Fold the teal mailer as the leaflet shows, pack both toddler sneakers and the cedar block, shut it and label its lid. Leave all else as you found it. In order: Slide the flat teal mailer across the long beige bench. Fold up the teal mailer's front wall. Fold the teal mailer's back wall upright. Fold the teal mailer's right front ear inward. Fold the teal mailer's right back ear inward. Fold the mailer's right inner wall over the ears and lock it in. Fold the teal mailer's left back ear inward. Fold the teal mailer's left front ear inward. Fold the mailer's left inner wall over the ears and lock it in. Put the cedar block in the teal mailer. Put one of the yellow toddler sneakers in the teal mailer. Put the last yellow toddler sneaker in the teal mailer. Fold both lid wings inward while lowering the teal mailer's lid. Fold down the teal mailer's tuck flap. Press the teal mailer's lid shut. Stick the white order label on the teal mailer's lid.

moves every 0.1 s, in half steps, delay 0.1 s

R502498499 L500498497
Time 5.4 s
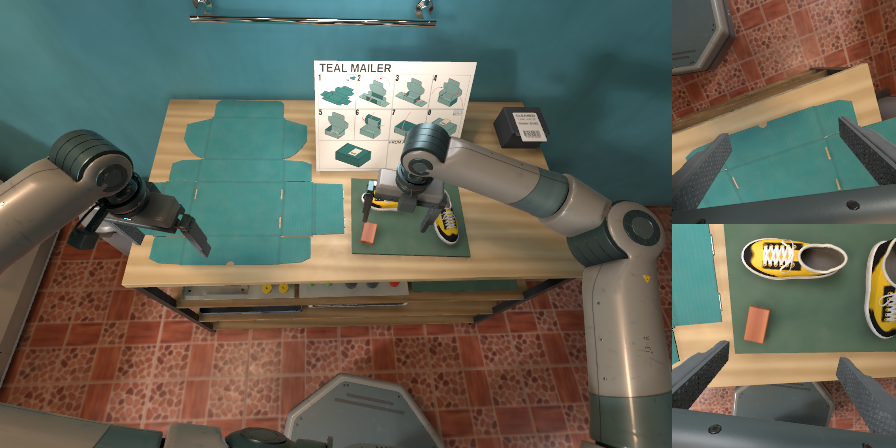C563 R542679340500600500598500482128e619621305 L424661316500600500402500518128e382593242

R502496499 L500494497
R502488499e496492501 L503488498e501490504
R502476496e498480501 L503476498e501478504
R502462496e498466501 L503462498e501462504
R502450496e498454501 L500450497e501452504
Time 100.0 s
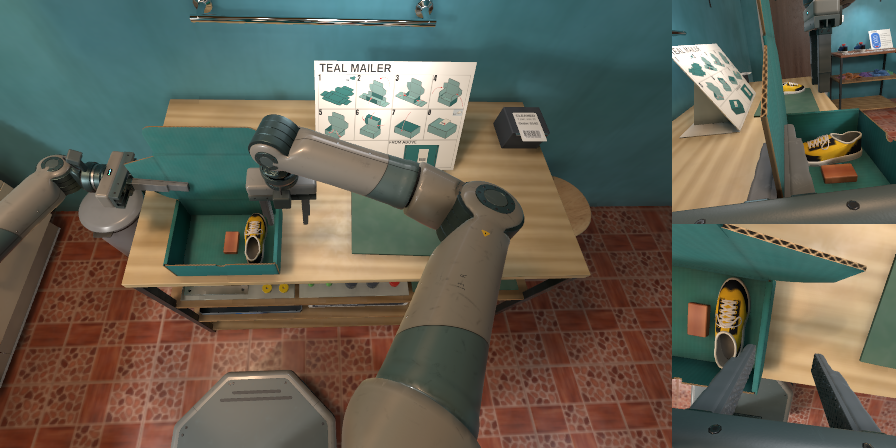C563 R485675339500600500600500506067e563611303 L420671360599514503503495400002e330648277

R641498514499496498500
R640498517500496500500
R640498523e577468440
R639498526500496500505
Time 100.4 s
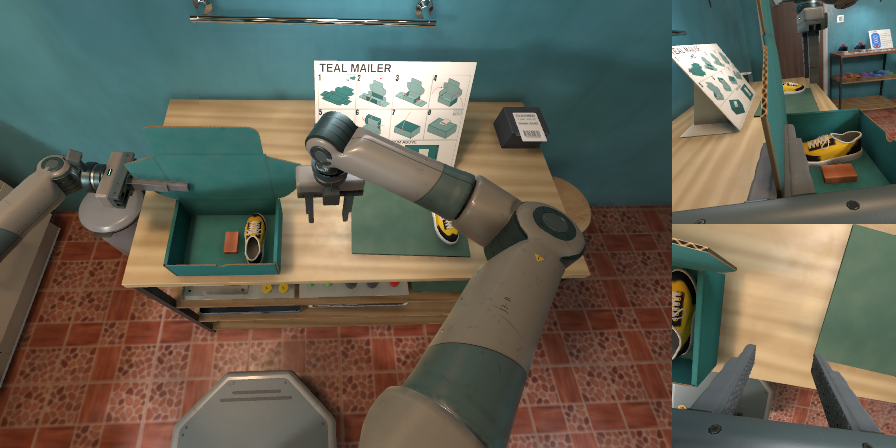C563 R508675342499600500600501508067e577607292 L420671360599514503504495400002e330648277

R637498530
R636498531
R637498532502498499500
R637498532502496499500
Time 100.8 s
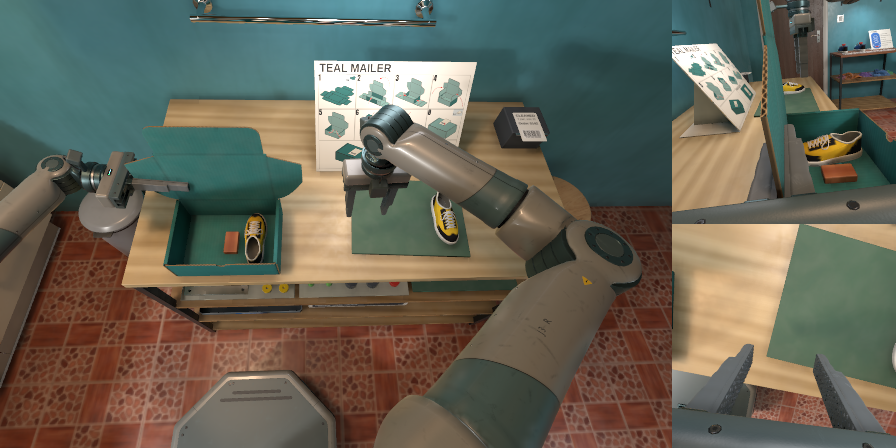C563 R530675347499600499600501510072e587603283 L420671360599514503504495400002e330648277

R637498532
R637498532502496499504
R637498532
R635498534502496499504e515482484 L499496498
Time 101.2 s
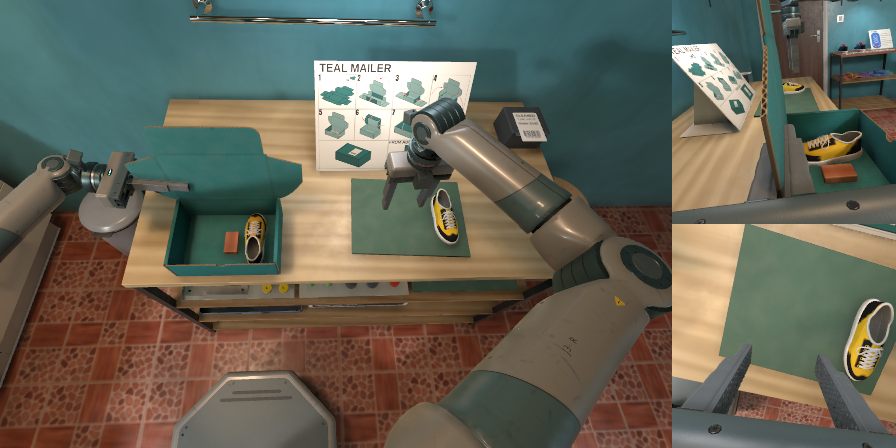C563 R553675353499600500599501512076e592601277 L420671360599514503503495400002e330648277

R636502531
R633512530
R625536526502498499500
R610554520502496499500
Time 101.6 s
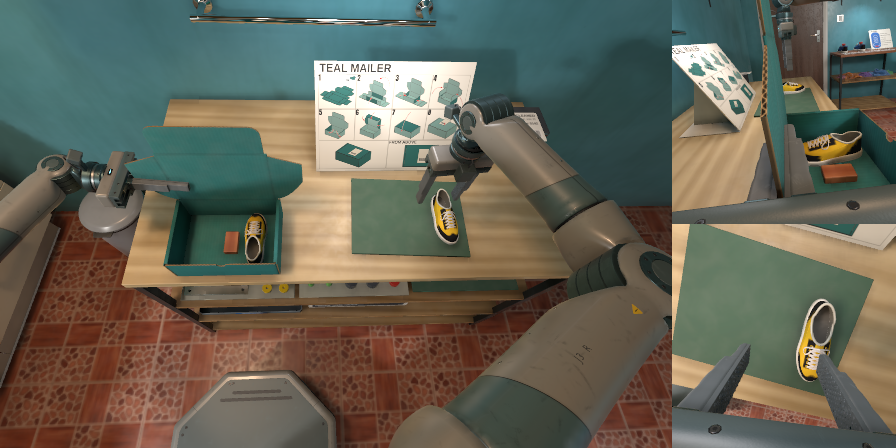C563 R574677358499600500599501513080e594599275 L420671360599515503503495400002e330648277

R576550511
hold
hold
hold
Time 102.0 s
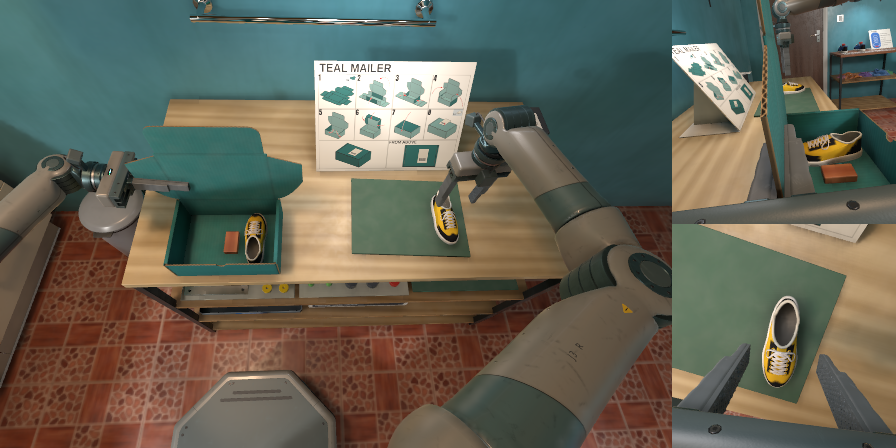C563 R584684360499600500599501515080e593601276 L420671360599515503503495400002e330648277

hold
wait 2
R496498498
R494496499
hold
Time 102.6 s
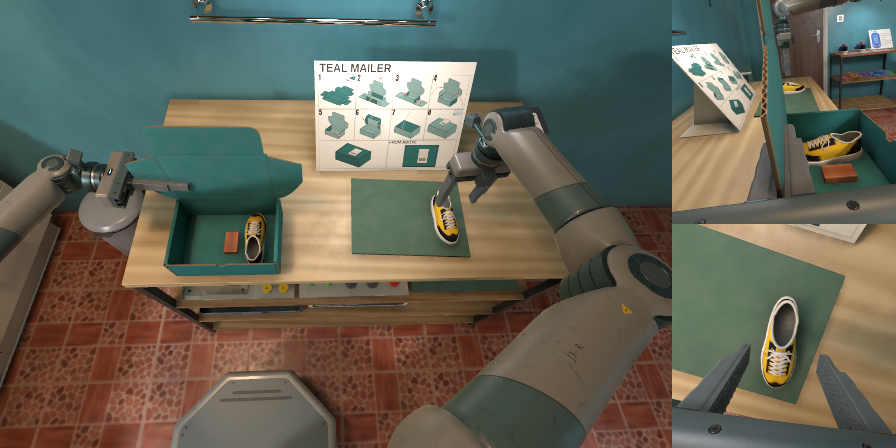C563 R584684360499600500599501515080e593601276 L420671360599515503503495400002e330648277

hold
hold
R496532495499496498500
R495568494499492498500
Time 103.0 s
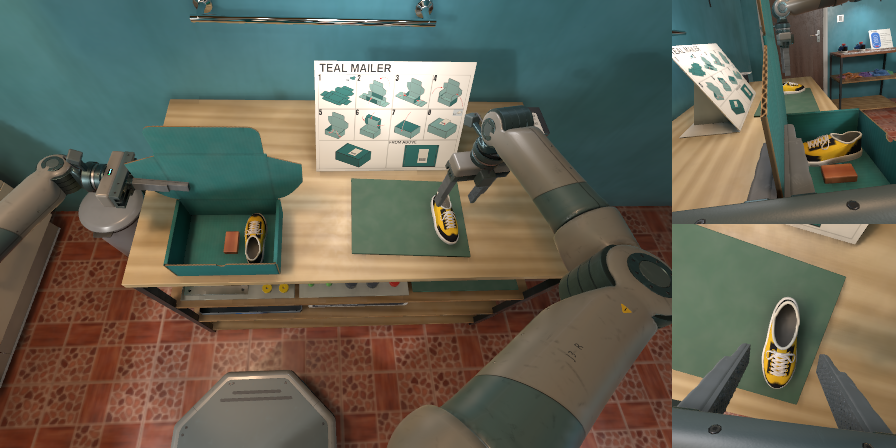C563 R584685360500600500599500515080e593602276 L420671360599515503503495400002e330648277

R495596494499492498500
R498598497
R498578497
R498554497
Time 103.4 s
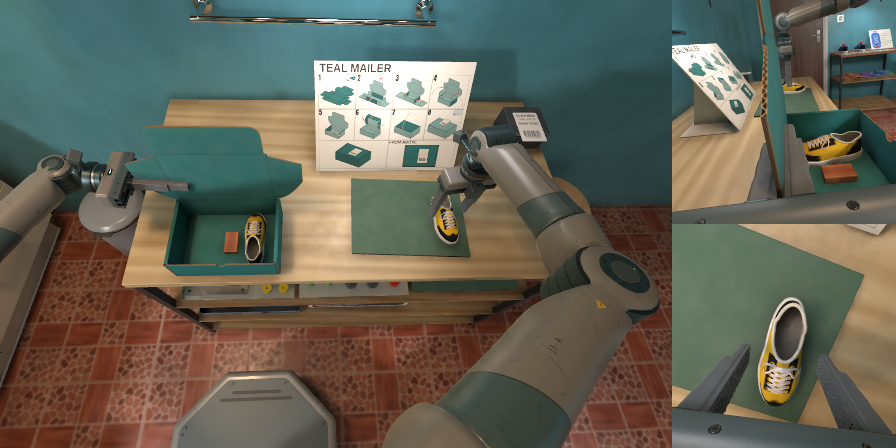C563 R583700359500600499598500519080e589609278 L420671360599514503503495400002e330648277

R499528496
hold
hold
R499498498
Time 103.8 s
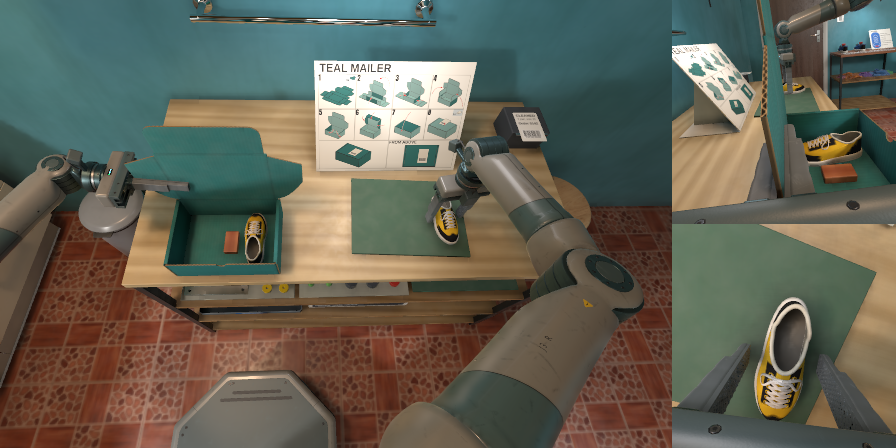C563 R583704359500600500598500519080e589611278 L420671360599515503504495400002e330648277

R499498498500500500460
R499496498500500500460
R499496498500500500460
R499498496500500500490
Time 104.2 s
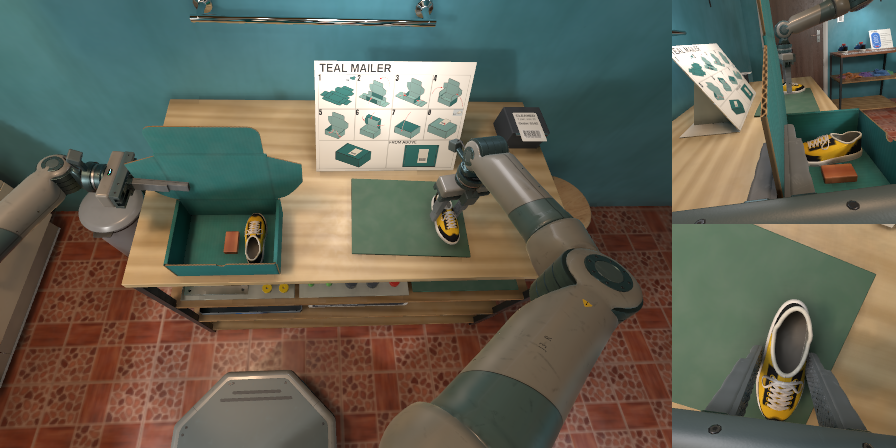C563 R583704359500600500598500519048e588610278 L420671360599514503504495400002e330648277

R499496498502500499490
R499462498500500500490e506480501
R498430497500500500490e513464498
R499426498
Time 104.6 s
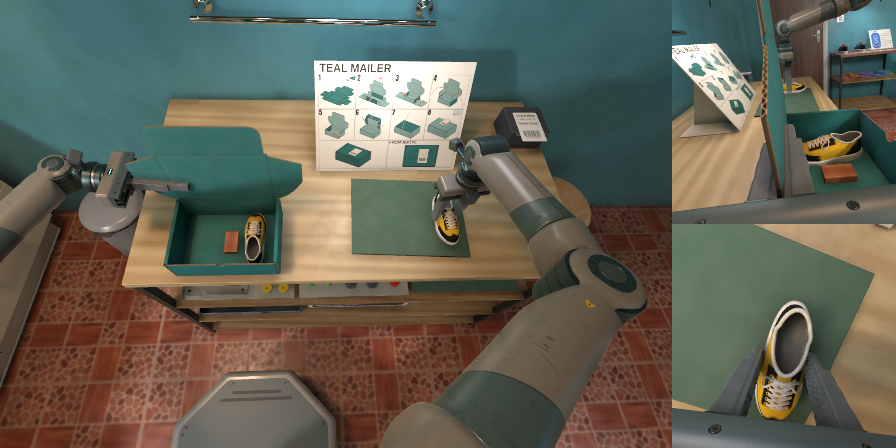C563 R583700359500600500598500519048e590608277 L420671360599515503503495400002e330648277

hold
R498480497
hold
R499496498
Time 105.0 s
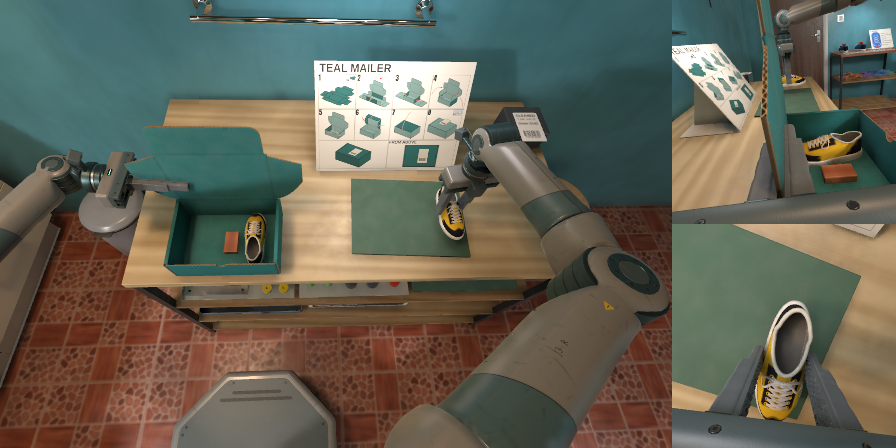C563 R583694359500600500598500519048e591605277 L420671360599514503504495400002e330648277

hold
hold
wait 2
R483452498
R464412495500502500500
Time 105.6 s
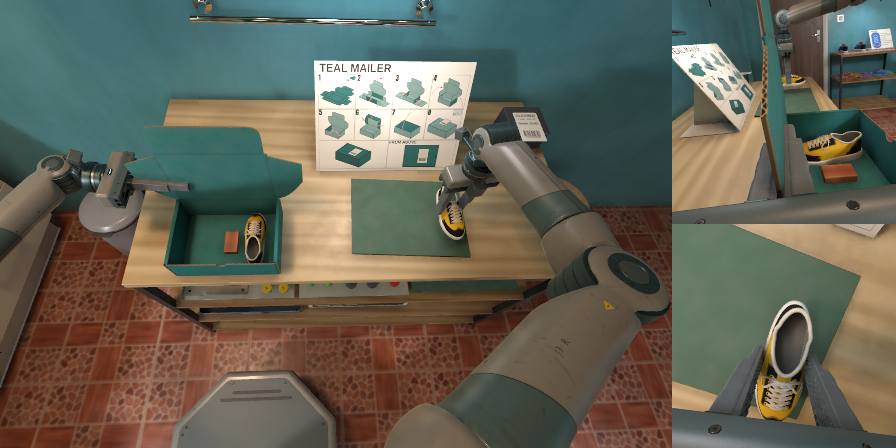C563 R583694359500600500598500519048e591605276 L420671360599515503504495400002e330648277

R432394486
R404410472500504500500
R380442463
R366468458498504501500
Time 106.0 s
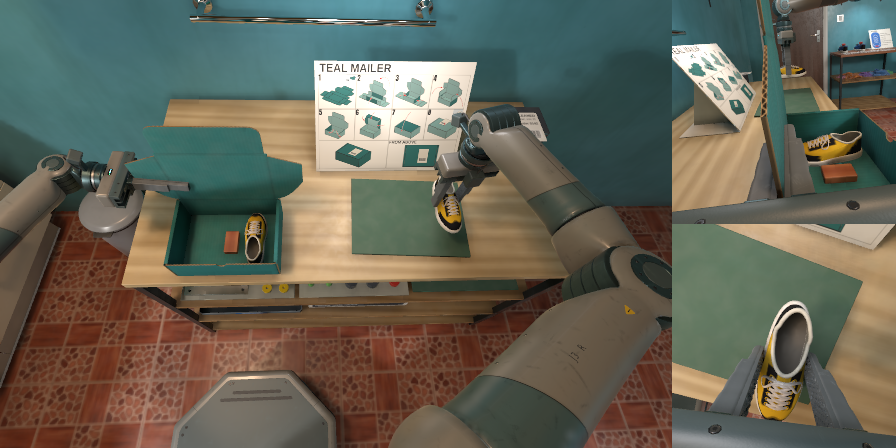C563 R572680357500600501599500517048e594600275 L420671360599515503504495400002e330648277

R358488454498504501500e488506517
R357496452498504501500e482510523
R356498451498504501500e477512530
R354498452498504501500
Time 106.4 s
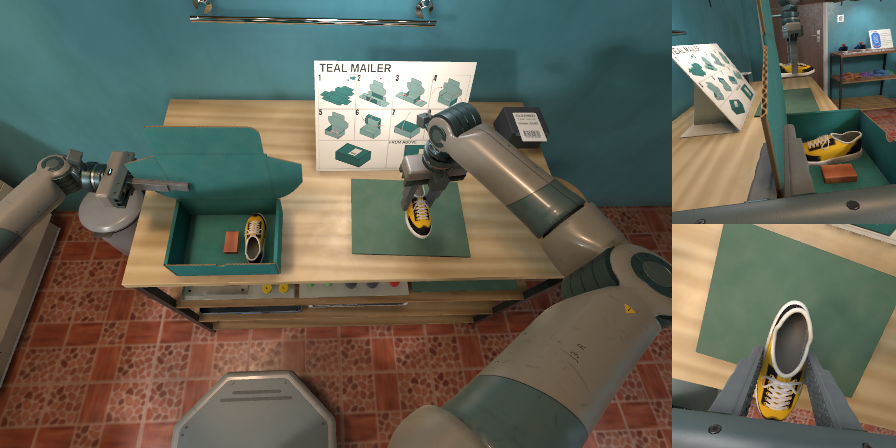C563 R550677350501600501599499515048e592601277 L420671360599514503504495400002e330648277

R354498452498504501500
R356498451
R357498452498504501500
R357498452
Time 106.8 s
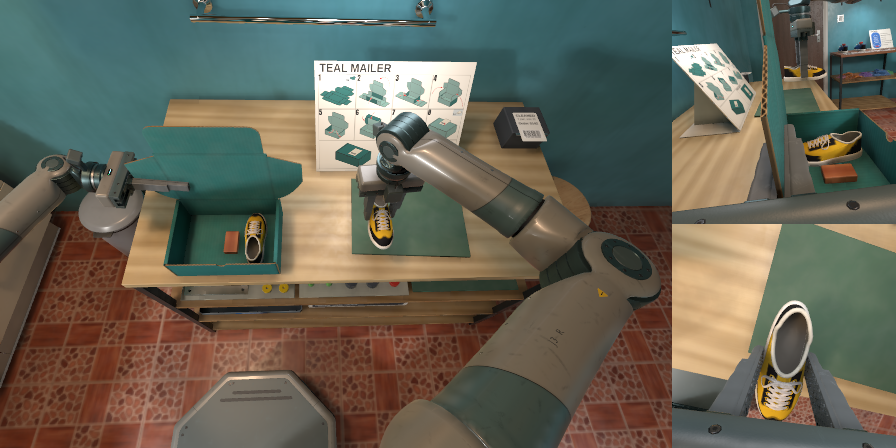C563 R527677343501600500599499513048e586605284 L420671360599514503504495400002e330648277

R354498459500504500500e432526566
R355498466500504500500
R352496476
R352496486500504503500
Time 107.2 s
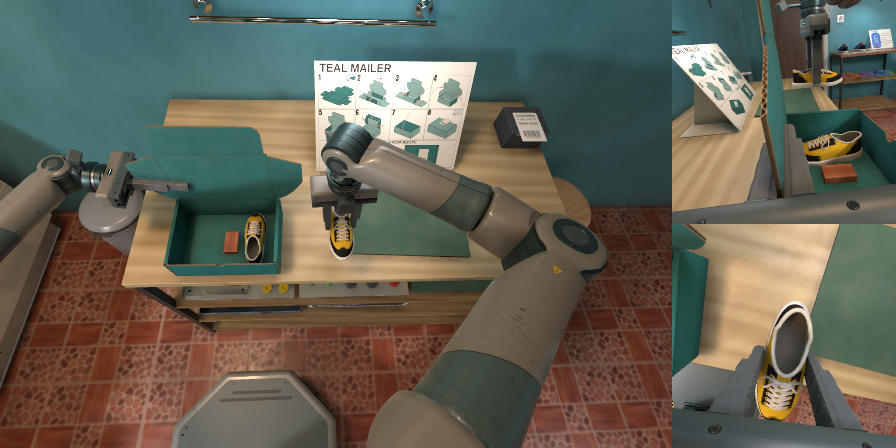C563 R503677337501600500599499510048e574609295 L420671360599514503504495400002e330648277

R351498495
R352498499501504502500
R351498502
R351496502500504500500e368514564
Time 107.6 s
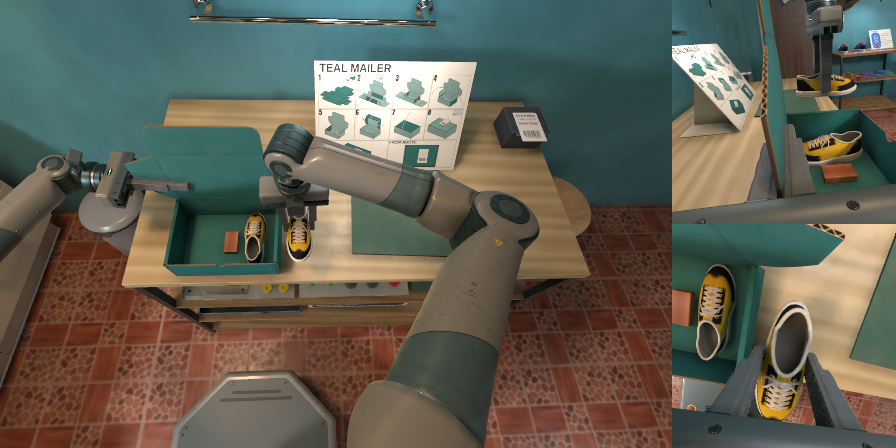C563 R479678336500600500600500508048e556614306 L420671360599514503504495400002e330648277

R352496503e366510558
R352496506501504502500e363508550
R352498506501504502500e361508542
R354498505
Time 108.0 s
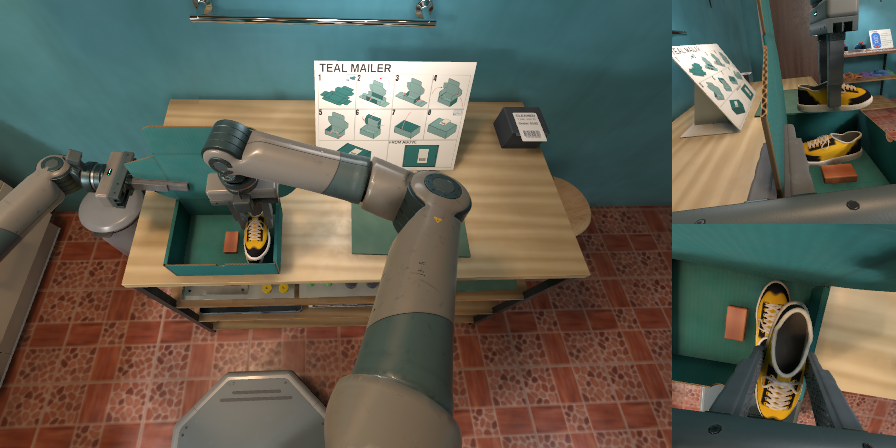C563 R452678338500600499600500506048e533616315 L419671360599514503504495400002e330648277

R354498505501504502500
R358504504
R386528505
R424558505501502502500
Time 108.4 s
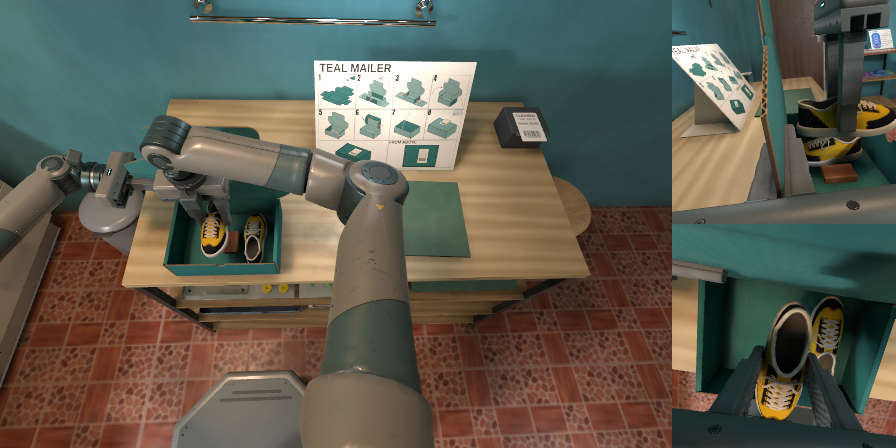C563 R431678339500600499600500504048e511617319 L419671360599514503504495400002e330648276

R462582506
R488594504
R500598503e488544481
R503596500e491542482
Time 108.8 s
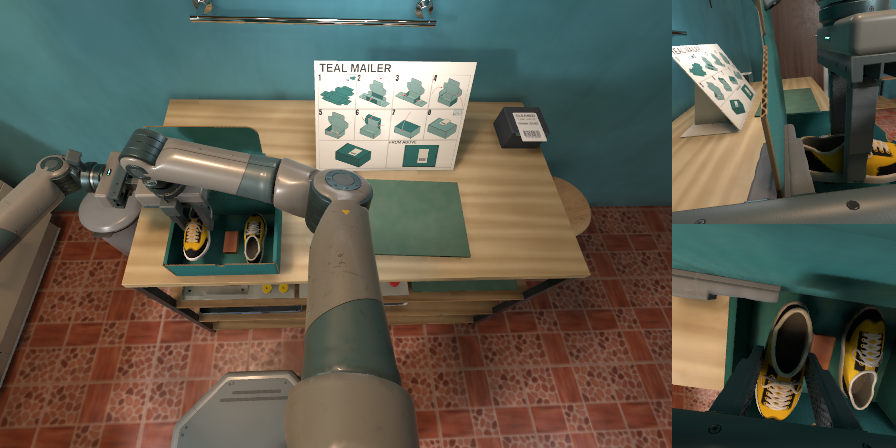C563 R424691340500600499600500504048e505624316 L419671360599514503504495400002e330648277

R503580500
R501560502
R503534500
R502516499502500499515
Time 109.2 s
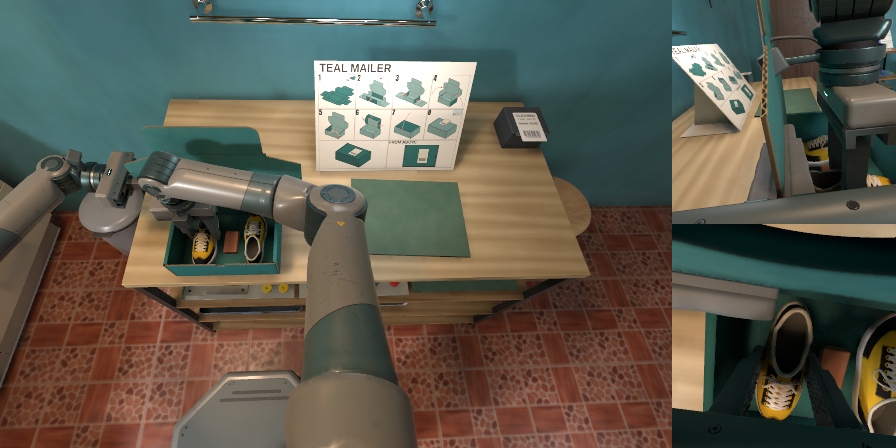C563 R424704340500600499600500504048e504629314 L419671360599514503504495400002e330648276

hold
hold
hold
R502490499
